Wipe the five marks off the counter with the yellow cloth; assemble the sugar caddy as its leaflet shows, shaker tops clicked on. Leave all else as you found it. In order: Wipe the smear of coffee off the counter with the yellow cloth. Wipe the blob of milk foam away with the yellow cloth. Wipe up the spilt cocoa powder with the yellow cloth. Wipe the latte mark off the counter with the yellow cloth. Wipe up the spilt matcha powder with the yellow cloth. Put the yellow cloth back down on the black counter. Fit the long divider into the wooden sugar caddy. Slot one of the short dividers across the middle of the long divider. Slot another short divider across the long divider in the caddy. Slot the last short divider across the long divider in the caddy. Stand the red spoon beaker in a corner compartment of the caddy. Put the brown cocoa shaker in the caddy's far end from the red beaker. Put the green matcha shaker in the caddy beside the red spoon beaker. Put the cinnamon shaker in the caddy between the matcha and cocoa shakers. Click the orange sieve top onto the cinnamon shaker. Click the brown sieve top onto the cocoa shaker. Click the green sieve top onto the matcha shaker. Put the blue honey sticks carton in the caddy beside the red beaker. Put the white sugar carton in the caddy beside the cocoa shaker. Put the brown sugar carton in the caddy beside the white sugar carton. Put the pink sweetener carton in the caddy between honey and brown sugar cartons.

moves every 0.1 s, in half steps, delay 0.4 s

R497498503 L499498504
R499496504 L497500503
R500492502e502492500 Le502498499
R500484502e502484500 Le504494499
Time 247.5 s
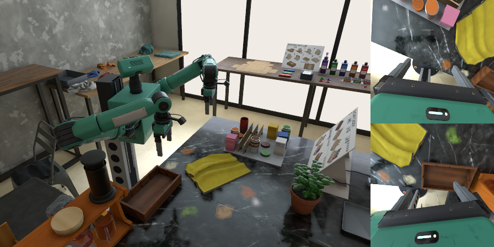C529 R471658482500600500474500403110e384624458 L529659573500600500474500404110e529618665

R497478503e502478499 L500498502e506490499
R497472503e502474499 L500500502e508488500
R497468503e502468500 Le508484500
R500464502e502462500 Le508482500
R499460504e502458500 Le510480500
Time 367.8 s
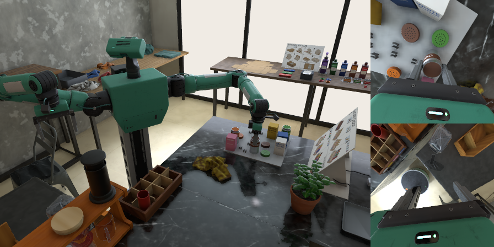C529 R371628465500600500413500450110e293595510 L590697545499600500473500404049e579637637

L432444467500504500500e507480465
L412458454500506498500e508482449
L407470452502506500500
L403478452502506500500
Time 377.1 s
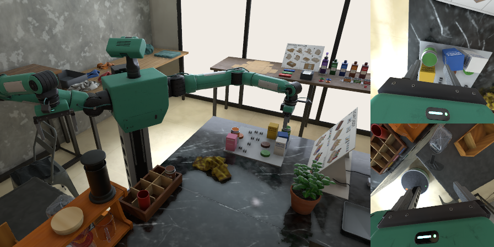C529 R372628465500600500413500450110e293595510 L641686573500600500449500414062e578635641

L498512500
L496534499500502500500
L496548501
L498548501
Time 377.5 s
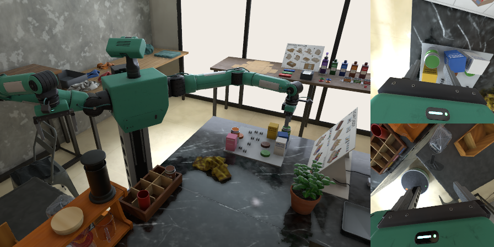C529 R371628465500600500413500450110e293595510 L642686573500600500449500414062e578634640

L498534501
hold
hold
hold
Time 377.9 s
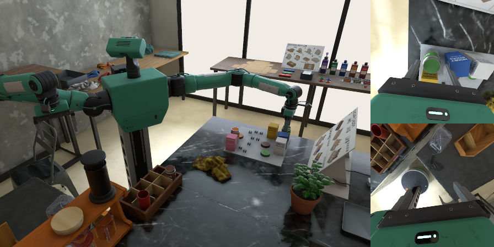C529 R371628465500600500413500450110e293595510 L642694573500600500449500414062e578636640

L498498501500500500482
hold
hold
hold
hold
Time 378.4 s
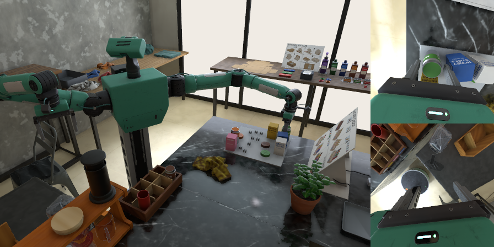C529 R371628465500600500413500450110e293595510 L642697573500600500449500414062e578637640

L498498501500500500494
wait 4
L496498499
hold
hold
hold
L498470501
L498438501
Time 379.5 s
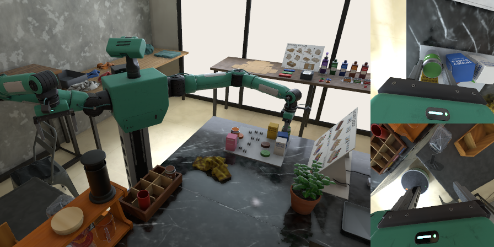C529 R371628465500600500413500450110e293595510 L642697573500600500449500414049e578637640

L498404501
L494390501
L474396488500502500500
L451414474500506500500
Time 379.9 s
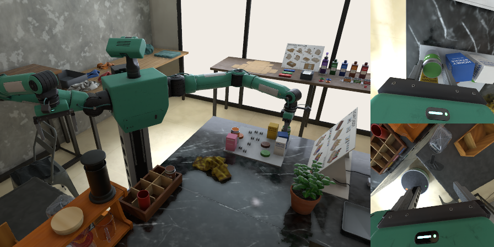C529 R372628465500600500413500450110e293595510 L642696573500600500449500414049e578636640

L427448455500510500500e498486501
L409478445500512500500
L399496440500512500500
L399500440500512500500
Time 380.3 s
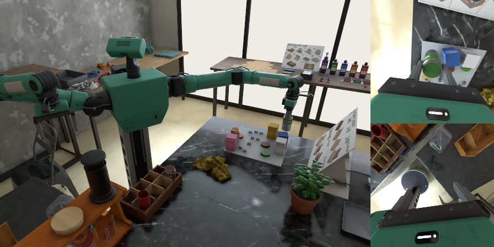C529 R371628465500600500413500450110e293595510 L640676572500600500448500414049e578633640

L402500439500512502500
L400498438500512502500
L398498438500512502500e506488468
L399498440500512500500
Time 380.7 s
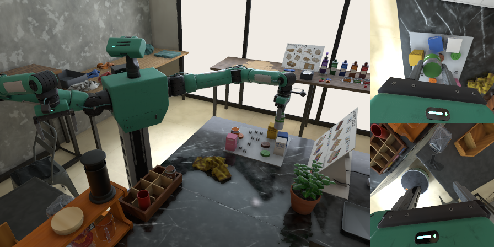C529 R371628465500600500413500450110e293594510 L623669561501600500442501419049e578632640

L398496438500512500500
L400498438500512500500
L400498438500512502500
L399498440500512502500
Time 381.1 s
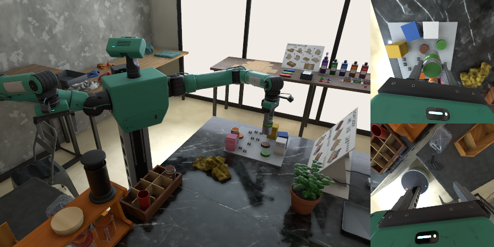C529 R371628465500600500413500450110e293595510 L603670548500600500435500424049e579631636

L401498441500512500500
L401498441500512500500e502484426
L400496438500512500500e499482421
L401496441500512500500e495484419
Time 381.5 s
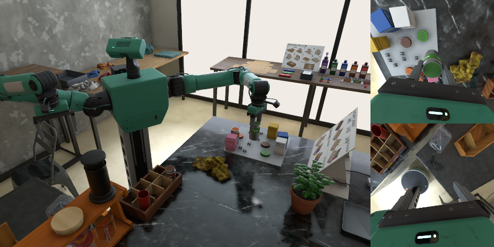C529 R371628465500600500413500450110e293595510 L582669535500600500429500430049e580629626

L401498441500512500500e491488411
L403498441500512500500e487486410
L403498441500512502500e482490407
L401496441498512501500e476488406
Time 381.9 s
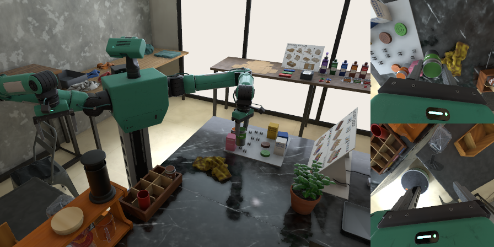C529 R371628465500600500413500450110e293595510 L562669522500600500423501436049e580626612

L402496439498512500500e470486404
L404496439500512500500
L401498441500512500500
L401498441500512500500
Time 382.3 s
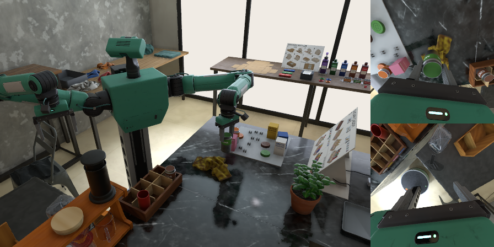C529 R371628465500600500413500450110e293595510 L542669509500600501418501443049e578623594

L403498441498512500500
L403498441498512501500e444494410
L403498441500512502500e437490413
L405498444500512500500
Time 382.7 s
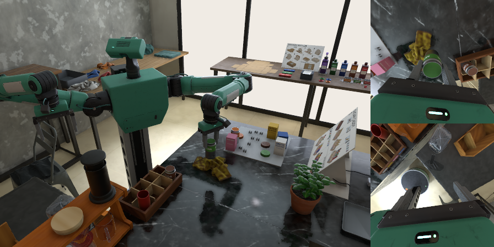C529 R371628465500600500413500450110e293595510 L521669496500600501413501450049e571621574

L403498443500512500500
L403498441498512500500
L403498441498512501500
L403496441498512501500
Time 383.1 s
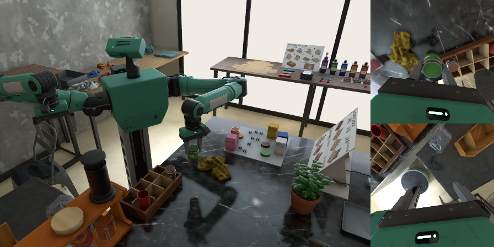C529 R371628464500600500413500450110e293595510 L501669483500600501409500458049e559619555

L403496441500512500500
L409496445500512500500
L423496454498510500500
L443496465498508501500
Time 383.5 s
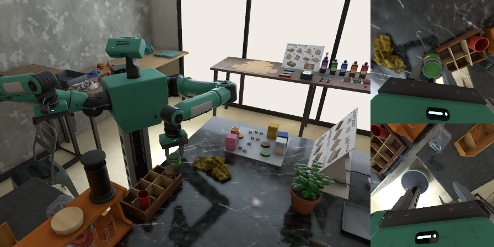C529 R371628464500600500413500450110e293595510 L481669470500600501406501466049e543619538

L471496483
hold
L503496503498500500500
hold
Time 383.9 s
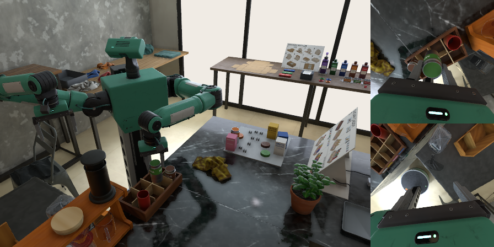C529 R371629464500600500413500450110e293594510 L462669458501600501404501474049e524619526

L501500504
L505514503
L512532503
L512552503
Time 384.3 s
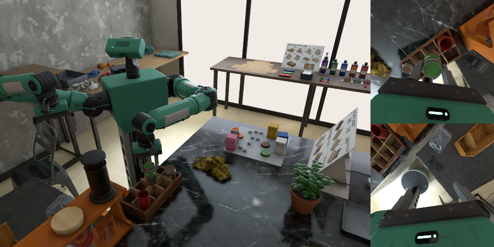C529 R371628465500600500413500450110e293594510 L458669455500600500403500476049e520619524

L507566504
L501574502
L499574504
L499562504
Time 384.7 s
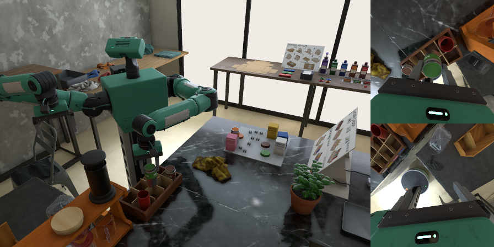C529 R371628465500600500413501450110e293594510 L459672455500600500403500476049e521621524

L501550502e497522497
L501534502
L501526502
L501512504
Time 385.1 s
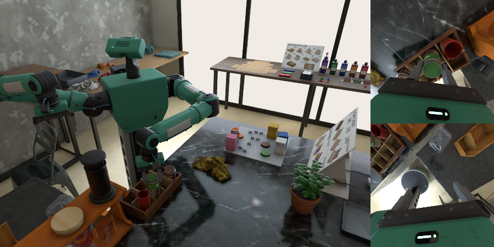C529 R371628464500600500413500450110e293594510 L459688455500600500403500476049e522629524

hold
hold
hold
hold
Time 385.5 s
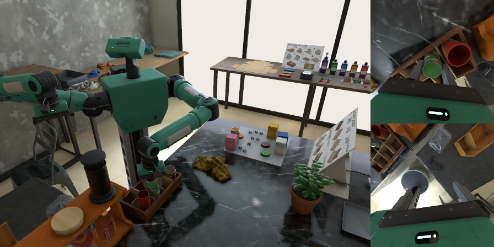C529 R371628465500600500413500450110e293595510 L459696455500600500403500476049e522633524

L503498503
hold
L503498505
hold
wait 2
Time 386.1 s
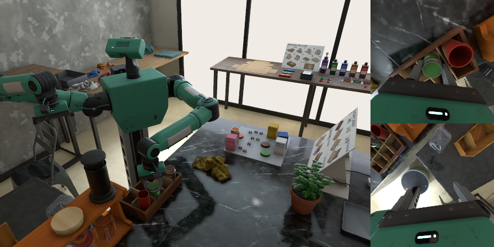C529 R371628465500600500413500450110e293595510 L460697455500600500403500476049e522633524

L501500502500500500510
L501500502500500500507
hold
hold
L499482504
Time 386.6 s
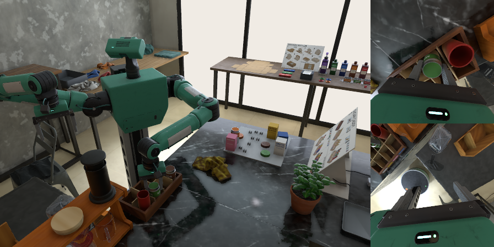C529 R371628465500600500413500450110e293595510 L460697456500600500403500476049e523633524

L501456504
L514438518500496500500
L537438542500492500503
L558456566500488500500
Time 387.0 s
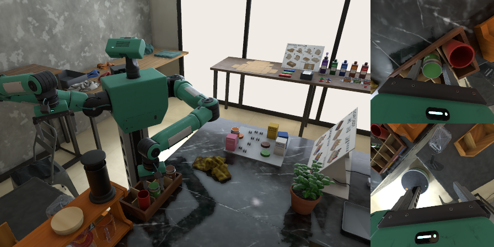C529 R371628465500600500413500450110e293595510 L460697456500600500403500476056e523633524

L573478580500486500500
L580494585500484500500
L580500585500482500500
L580502585502482500500
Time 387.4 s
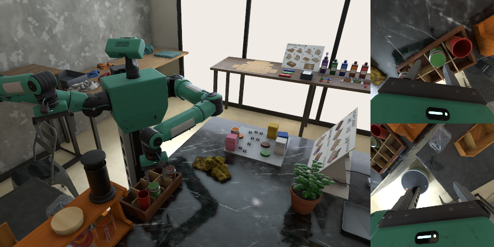C529 R371629464500600500413501450110e293595510 L464686461500600500404500472059e527628527

L580500587502484500500
L580500587500484498500
L580500587500484498500e569496587
L578502585502484500500e563496589
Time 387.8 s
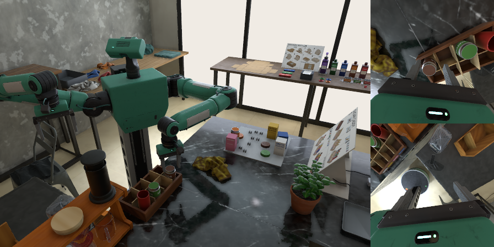C529 R371628465500600500413500450110e293595510 L480685478500600499408500461059e546626539

L580502585502482500500
L580502585500482500500
L578500585500484500500
L578500587502484500500
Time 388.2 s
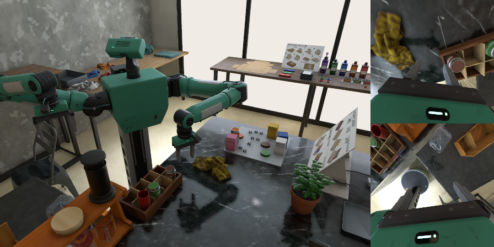C529 R371628465500600500413500450110e293595510 L496685495500600499413500451059e562626557

L578500587502484500500e536508614
L578500587500484500500e527502618
L578500585500484500500
L578500585500484500500
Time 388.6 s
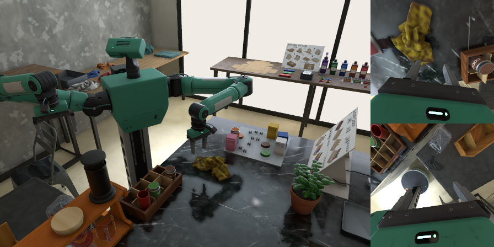C529 R371628465500600500413501450110e293595510 L513685512500600499419500441059e574627578

L578500585500484498500
L578502585500484498500
L576502584502482500500
L576500584502482500500
